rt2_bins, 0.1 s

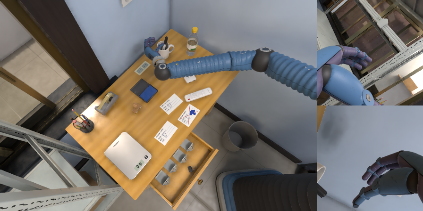R 682 -908 964, -38 -89 -23, 91 -41 7, 39, tips 15 15 144, 23 68 143, 6 68 142, -10 69 138. L 723 56 1136, 36 -92 17, -93 -36 4, 116, tips 15 27 139, 23 -111 142, 6 -111 142, -11 -111 137. Camera 698 -185 1788, 1 -38 -92, -100 8 -4

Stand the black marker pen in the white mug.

0 129 130 130 128 128 128 170 128 128 128 128 128 128 128 128 128 128 128 128 128 128 128 128 128 128 0 128 128 128 128 128 128 128 128 128 128 128 128
